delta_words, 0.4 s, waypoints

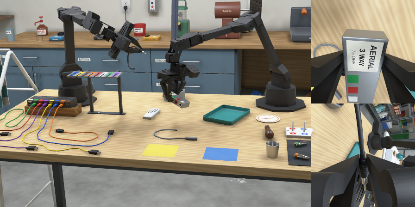R -75 336 1767, 75 52 40, 53 -84 11, 9. L 44 513 1706, -11 99 -1, 71 9 70, 39. Camera 627, -1 30 95, 100 4 0

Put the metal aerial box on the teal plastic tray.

R right 0 tipaway 0 close 5 L left 8 up 22 near 2 tipnear 5 cw 22 tipleft 7 close 5
